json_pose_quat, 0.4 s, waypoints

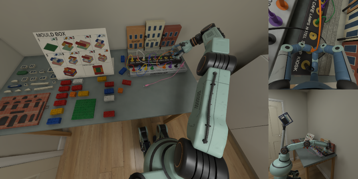R 627 -183 50, 18 62 -76, 98 -17 9, 6, tips 0 -14 134, 7 6 131, -4 9 131. Base. Camera 50 202 552, 50 -6 -87, -12 -99 0
{"arm": {"position": [0.627, -0.183, 0.050], "rotation": [0.188, -0.707, -0.617, -0.289], "gripper": 0.006, "thumb": [0.000, -0.014, 0.134], "index": [0.007, 0.006, 0.131], "middle": [-0.004, 0.009, 0.131]}, "base": [0.000, 0.000, 0.000]}

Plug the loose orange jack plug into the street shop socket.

{"arm": {"position": [0.627, -0.184, 0.050], "rotation": [0.167, -0.717, -0.626, -0.255], "gripper": 0.013, "thumb": [0.000, -0.017, 0.132], "index": [0.014, 0.008, 0.132], "middle": [-0.014, 0.009, 0.132]}}
